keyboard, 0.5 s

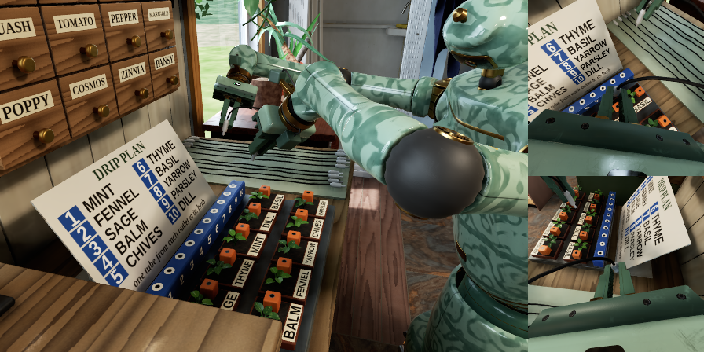R -98 299 925, -20 61 -77, -96 -29 2, 12. L -14 291 725, -53 69 48, 82 28 50, 11. Base. Camera 463, 0 44 90, 100 1 0

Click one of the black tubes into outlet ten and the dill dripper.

R> d8 f12 s27 i2 l4 x12 L> d4 f12 s17 i2 l4 x11
